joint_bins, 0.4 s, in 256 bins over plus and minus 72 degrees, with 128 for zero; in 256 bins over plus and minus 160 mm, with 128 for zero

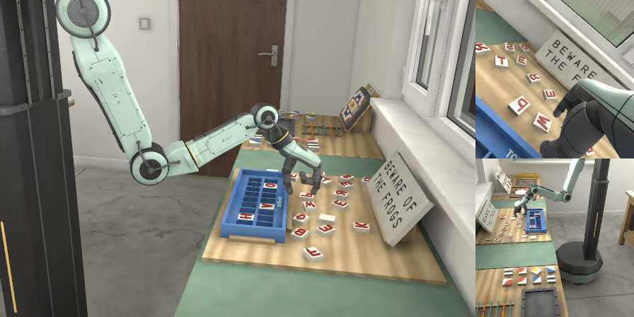R joints -31 14 103 -9 -80 14, 587 294 81, 2 1 -100, 96 28 2, 33, tips 19 20 148, 20 92 150, 8 53 89, -13 48 79. Torso joints 639. Base. Camera 721 -967 614, -24 91 -33, 96 27 3

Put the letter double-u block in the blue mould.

129 133 114 131 137 124 73 128 128 128 128 128 128 128 128 128 128 128 128 128 128 128 128
